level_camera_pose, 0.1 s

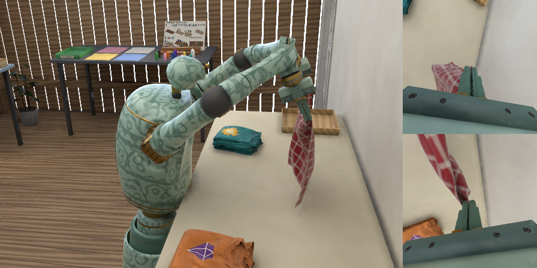R 340 518 1317, 39 90 -20, 90 -42 -15, 2. L 398 519 1647, 44 84 31, 90 -41 -16, 2. Base. Camera 919, -1 40 92, 100 3 0
R585629579539590480590458485002 L599630662544584531590459484002 B500500500

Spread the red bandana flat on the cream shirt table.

R585629580539590479590458486000 L600630662544584531590459484000 B500476500
